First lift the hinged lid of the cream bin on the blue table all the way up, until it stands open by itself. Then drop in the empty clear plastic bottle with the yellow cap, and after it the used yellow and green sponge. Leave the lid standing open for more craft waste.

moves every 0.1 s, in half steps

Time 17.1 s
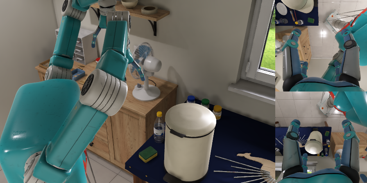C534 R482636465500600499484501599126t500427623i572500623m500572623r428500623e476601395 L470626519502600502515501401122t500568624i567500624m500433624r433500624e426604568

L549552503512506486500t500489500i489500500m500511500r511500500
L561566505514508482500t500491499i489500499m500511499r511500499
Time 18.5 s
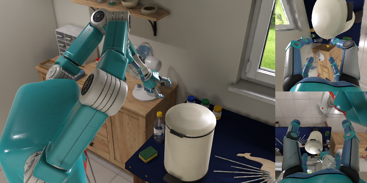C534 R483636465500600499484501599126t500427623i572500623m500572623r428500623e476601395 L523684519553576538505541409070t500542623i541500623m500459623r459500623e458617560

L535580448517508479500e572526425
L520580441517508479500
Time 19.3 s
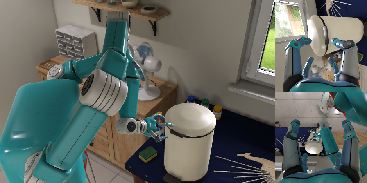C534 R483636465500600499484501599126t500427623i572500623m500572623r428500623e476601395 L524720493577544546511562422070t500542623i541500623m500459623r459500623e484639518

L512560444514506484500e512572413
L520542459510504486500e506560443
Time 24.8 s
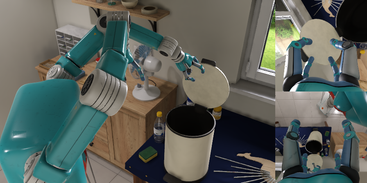C534 R483636465500600499484501599126t500427623i572500623m500572623r428500623e476601395 L561676542564574520464552423065t500539623i539500623m500461623r461500623e464623560

L430570522501512522500
L433570528501512522500
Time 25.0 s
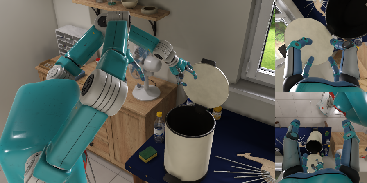C534 R483636465500600499484501599126t500427623i572500623m500572623r428500623e476601395 L554684544559579518456550425065t500539623i539500623m500461623r461500623e460624565

L436570534499512522500
L439572539499512522500
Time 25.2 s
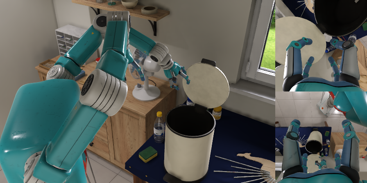C534 R483636465500600499484501599126t500427623i572500623m500572623r428500623e476601395 L547692548553584515449545427065t500539623i539500623m500461623r461500623e457626570

L444572543501512522500e481520533
L448574544501512522500e486522528
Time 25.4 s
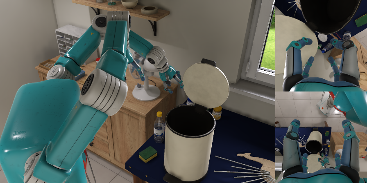C534 R482636465500600499484501599126t500427623i572500623m500572623r428500623e476601395 L541701553546588513442541430065t500539623i539500623m500461623r461500623e455629574

L452574545501510522500e488528528
L457576549499510522500e492534525
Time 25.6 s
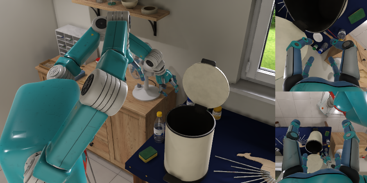C534 R483636465500600499484501599126t500427623i572500623m500572623r428500623e476601395 L536709558539591512436536432065t500539623i539500623m500461623r461500623e453632577

L461578552499512520500e495536523
L465578554501512520500
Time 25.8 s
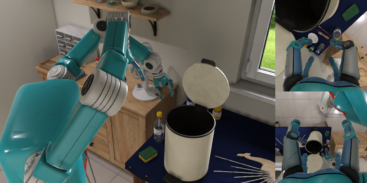C534 R483636465500600499484501599126t500427623i572500623m500572623r428500623e476601395 L532719564532594510430531435065t500539623i539500623m500461623r461500623e453635579

L469578553501512522500
L473580552501512522500
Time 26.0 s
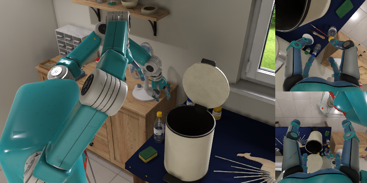C534 R482636465500600499484501599126t500427623i572500623m500572623r428500623e476601395 L528728570524597509425525439065t500539623i539500623m500461623r461500623e453640581

L475580550501512520500
L478582546501512520500
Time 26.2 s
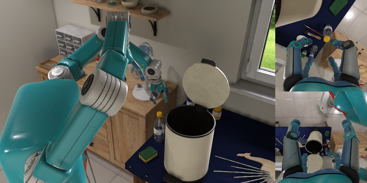C534 R483636465500600499484501599126t500427623i572500623m500572623r428500623e476601395 L526737575517598508420519442065t500539623i539500623m500461623r461500623e455646582

L481580539501510520500
L487566524500508516500
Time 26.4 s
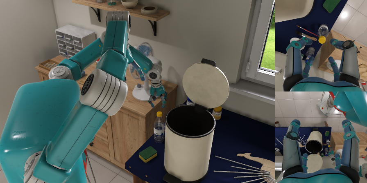C534 R483636465500600499484501599126t500427623i572500623m500572623r428500623e476601395 L524746579510599508417512445065t500539623i539500623m500461623r461500623e458652582

L496548511501506510500
L498524502501504504500
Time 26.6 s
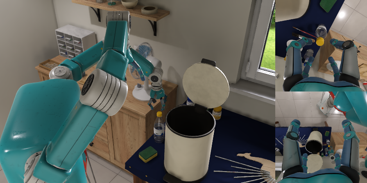C534 R483636465500600499484501599126t500427623i572500623m500572623r428500623e476601395 L523751580507599508416510447065t500539623i539500623m500461623r461500623e460656581

hold
hold
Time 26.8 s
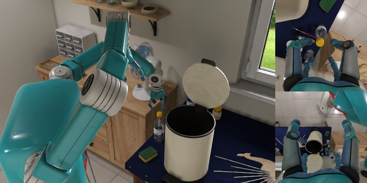C534 R483636465500600499484501599126t500427623i572500623m500572623r428500623e476601395 L523751580507599507415510448065t500539623i539500623m500461623r461500623e460657581

hold
L503522504t500496500i496500500m500504500r504500500e513514492
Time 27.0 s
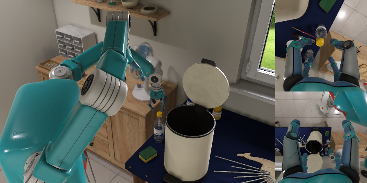C534 R482636465500600499484501599126t500427623i572500623m500572623r428500623e476601395 L524752580507599507416510447065t500539623i539500623m500461623r461500623e460657581

L507546507502498500500t500495500i495500500m500505500r505500500e522528485
L507558507t500495500i495500500m500505500
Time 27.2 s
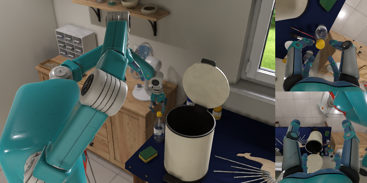C534 R483636465500600499484501599126t500427623i572500623m500572623r428500623e476601395 L525758581507599508416510447058t500535623i536500623m500464623r464500623e463660580

L505560505t500495500i495500500m500505500r505500500
L503550504t500495500i495500500m500505500r505500500
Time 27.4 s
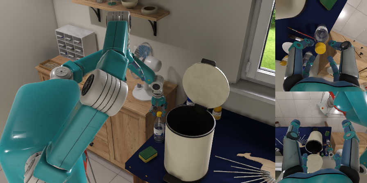C534 R483636465500600499484501599126t500427623i572500623m500572623r428500623e476601395 L525765582507599508416510447052t500532623i533500623m500467623r466500623e465665578

L502538502t500495500i495500500m500505500r505500500
L500520500t500495500i495500500m500505500r505500500
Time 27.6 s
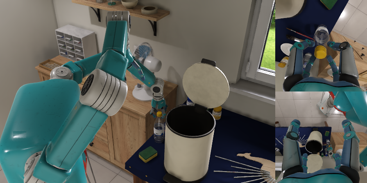C534 R483636465500600499484501599126t500427623i572500623m500572623r428500623e476601395 L525769582507599508416510447046t500529623i530500623m500470623r469500623e466669577

Lt500495500i495500500m500505500r505500500
Lt500495500i495500500m500505500r505500500
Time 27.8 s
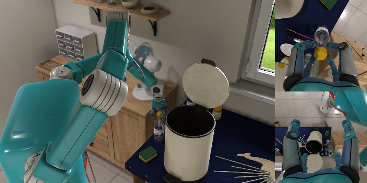C534 R483636465500600499484501599126t500427623i572500623m500572623r428500623e476601395 L526769582507599508416510447040t500526623i527500623m500473623r472500623e466670577

Lt500495500i495500500m500505500r505500500
Lt500495500i495500500m500505500r505500500
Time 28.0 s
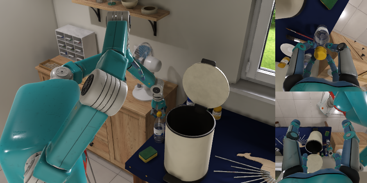C534 R483636465500600499484501599126t500427623i572500623m500572623r428500623e476601395 L525769582507599508416510447034t500523623i524500623m500476623r475500623e466670577

Lt500495500i495500500m500505500r505500500
Lt500495500i495500500m500505500r505500500
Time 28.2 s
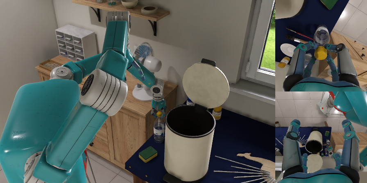C534 R483636465500600499484501599126t500427623i572500623m500572623r428500623e476601395 L525769582507599508416510447028t500520623i522500623m500478623r478500623e466670577

Lt500495500i495500500m500505500r505500500
Lt500499500i495500500m500501500r505500500
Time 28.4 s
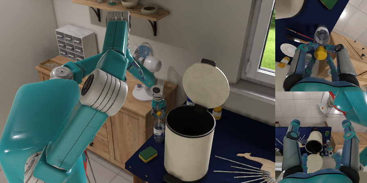C534 R483636465500600499484501599126t500427623i572500623m500572623r428500623e476601395 L525769582507599508416510447026t500518624i520500624m500479624r480500623e466670577

Lt500501500i499500500r505500500
Lt500496499i495500498m500506498r503500499
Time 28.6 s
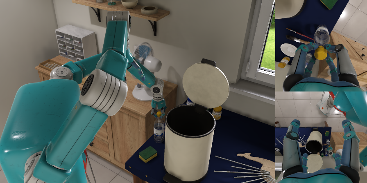C534 R483636465500600499484501599126t500427623i572500623m500572623r428500623e476601395 L525769582507599508416510447027t500519624i520500624m500479624r481500624e466670577

Lt500491497i490500495m500512495r509500496
L500494500t500490496i487500494m500515494r512500494
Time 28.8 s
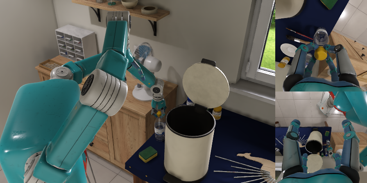C534 R483636465500600499484501599126t500427623i572500623m500572623r428500623e476601395 L526769582507599508416510447023t500517623i518500623m500481623r483500623e466670577

L500472498i487500494m500513494
L500444498
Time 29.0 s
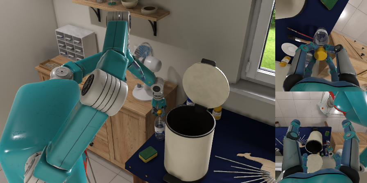C534 R483636465500600499484501599126t500427623i572500623m500572623r428500623e476601395 L526765582507599508416510447022t500517623i518500623m500482623r483500623e465668578

L499418496
L501400492498498498500i487500494
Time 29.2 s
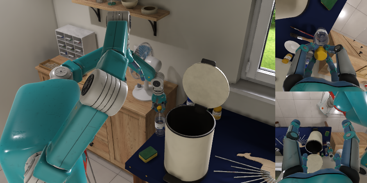C534 R483636465500600499484501599126t500427623i572500623m500572623r428500623e476601395 L526756581507599508416511447022t500517623i518500623m500482623r483500623e463662579

L504390487498496498500t500491495m500513494r511500494
L506390487498494500500e480438503
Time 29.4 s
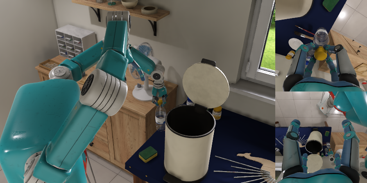C534 R482636465500600499484501599126t500427623i572500623m500572623r428500623e476601395 L527744580508599508417511445022t500516623i518500623m500482623r483500622e461655581

L506390485498494500500i486500494m500514494e484440498
L506390483498496500500r511500495e483444496
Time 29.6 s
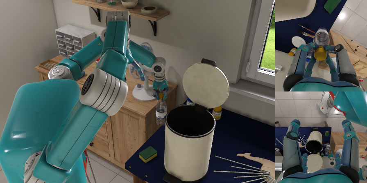C534 R483636465500600499484501599126t500427623i572500623m500572623r428500623e476601395 L527732578508599507418510443021t500516623i518500623m500482623r483500622e459648580

L507390481498496500500t500491496i485500493m500514493
L507392481498496498500m500515493r512500495
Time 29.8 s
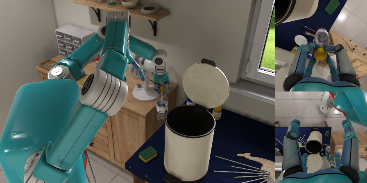C534 R483636465500600499484501599126t500427623i572500623m500572623r428500623e476601395 L528720576508599506419510442021t500516623i518500623m500482623r483500622e457643580

L509392480498494498500t500490495r512500494
L509392478498494500500
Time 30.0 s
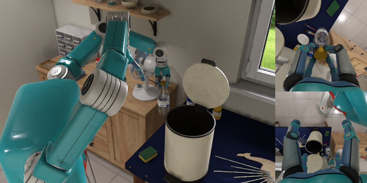C534 R483636465500600499484501599126t500427623i572500623m500572623r428500623e476601395 L529708574509599505421510440021t500516623i518500623m500482623r483500622e455638579

L509392478498496500500i484500492r513500494
L511392476498496498500t500489495m500516492e501460478
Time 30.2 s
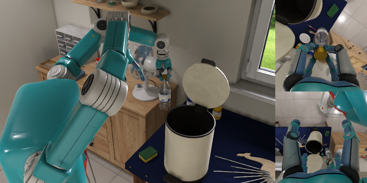C534 R483636465500600499484501599126t500427623i572500623m500572623r428500623e476601395 L531697571509600505422510439021t500516623i518500623m500482623r483500622e455635578

L514394470498496498500e508458469
L519400461498496500500i483500492
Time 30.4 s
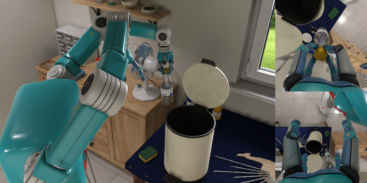C534 R482636465500600499484501599126t500427623i572500623m500572623r428500623e476601395 L532685568509599504423510438021t500516623i518500623m500482623r483500622e455630574

L526412446498494500500
L537428432498494498500
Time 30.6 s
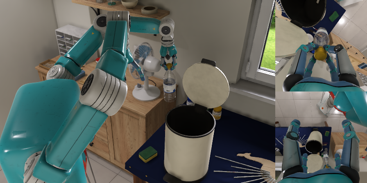C534 R482636465500600499484501599126t500427623i572500623m500572623r428500623e476601395 L536676561509600503424509436021t500516623i518500623m500482623r483500622e458627570

L543456419498496498500
L546488410498496498500
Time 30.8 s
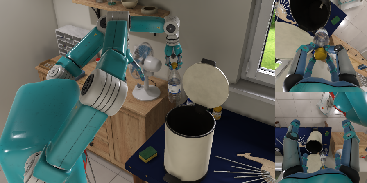C534 R483636465500600499484501599126t500427623i572500623m500572623r428500623e476601395 L541673552510600502425509435021t500516623i517500623m500482623r483500622e463626563

L542526413498496500500
L537554424498496498500
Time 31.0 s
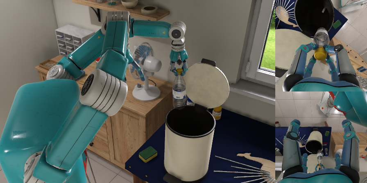C534 R483636465500600499484501599126t500427623i572500623m500572623r428500623e476601395 L546677542509600502426508433021t500516623i517500623m500482623r483500622e469627557

L531574437498496498500e534530469
L523586448498496498500e531532475
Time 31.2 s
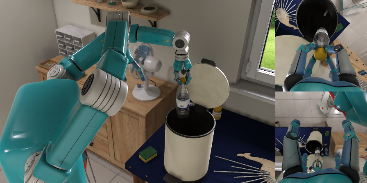C534 R483636465500600499484501599126t500427623i572500623m500572623r428500623e476601395 L550686536510600501427508432021t500516623i517500623m500482623r483500622e473631553

L518594455498496498500e526536482
L513596462498496498500
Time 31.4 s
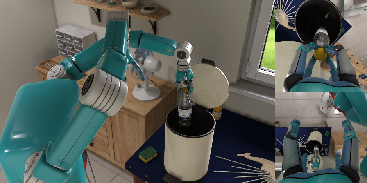C534 R483636465500600499484501599126t500427623i572500623m500572623r428500623e476601395 L552697531510599500428508431021t500516623i517500623m500482623r483500622e476635551

L508600473
L505602481
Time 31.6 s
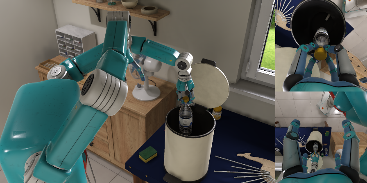C534 R483636465500600499484501599126t500427623i572500623m500572623r428500623e476601395 L553709529510599500429508430021t500516623i517500623m500482623r483500622e479640550

L504602485
L501596492
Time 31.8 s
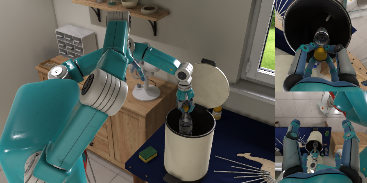C534 R483636465500600499484501599126t500427623i572500623m500572623r428500623e476601395 L553720527510599500429507430021t500516623i517500623m500482623r483500622e481646549

L499578496
L498554498
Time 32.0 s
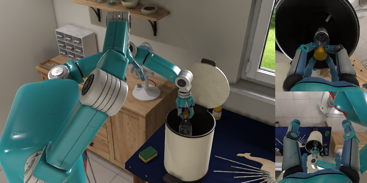C534 R483636465500600499484501599126t500427623i572500623m500572623r428500623e476601395 L554728527510599500429508430021t500516623i517500623m500482623r483500622e483651549

L498526498
hold
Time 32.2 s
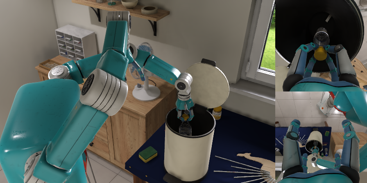C534 R483636465500600499484501599126t500427623i572500623m500572623r428500623e476601395 L554731527510599500429508430021t500516623i517500623m500482623r483500622e483653549

hold
hold
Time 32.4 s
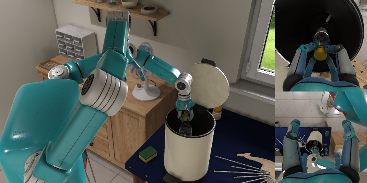C534 R483636465500600499484501599126t500427623i572500623m500572623r428500623e476601395 L554731527510599500429508430021t500516623i517500623m500482623r483500622e483653549

hold
L498500500t500494497i491500496m500509496r507500497
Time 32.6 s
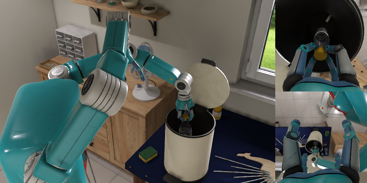C534 R483636465500600499484501599126t500427623i572500623m500572623r428500623e476601395 L554731527511599500429508430021t500516623i517500623m500482623r483500622e483653549

L498504500t500501500i499500500m500501500r501500500
L498506500t500502500i501500500m500499500r499500500
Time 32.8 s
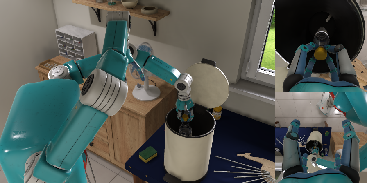C534 R483636465500600499484501599126t500427623i572500623m500572623r428500623e476601395 L554732527511599500429508430024t500518623i519500623m500481623r482500623e483654549

L498506500t500502500i502500500m500497500r497500500
L498506498t500503500i503500500m500497500r496500500
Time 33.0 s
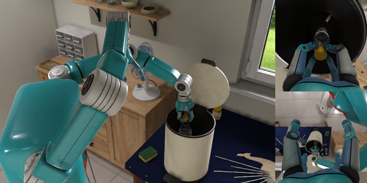C534 R483636465500600499484501599126t500427623i572500623m500572623r428500623e476601395 L554733527510599500429508430027t500519623i520500623m500479623r481500623e483654549

Lt500508500i508500500m500492500r491500500
L496470499500502500500t500516500i516500500m500485500r484500501e496478499
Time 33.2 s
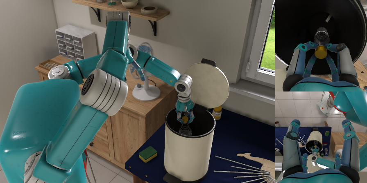C534 R483636465500600499484501599126t500427623i572500623m500572623r428500623e476601395 L554733527510599500429508430036t500524623i524500624m500475623r476500623e483655548

L489438496t500522500i522500500m500478500r478500501
L471428492500502502500t500525500i526500500m500474500r474500500
